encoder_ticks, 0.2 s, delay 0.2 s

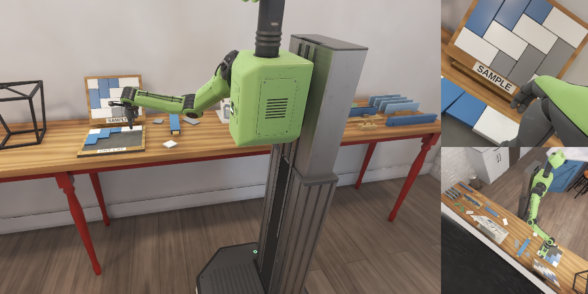R joints 25 44 72 -86 74, 501 -605 51, 6 -8 -99, 3 -100 9, 56, tips 15 11 124, 24 82 125, 7 82 125, -10 40 66. Torso joints 672. Base. Camera 314 663 628, -19 -84 -51, -98 20 2
2329,2544,2864,1067,2889,56,15,11,124,24,82,125,7,82,125,-10,40,66,672,0,0,2048

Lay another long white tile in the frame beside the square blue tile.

2171,2602,3077,1108,3023,64,15,7,124,23,87,125,7,86,125,-10,40,65,672,0,0,2048
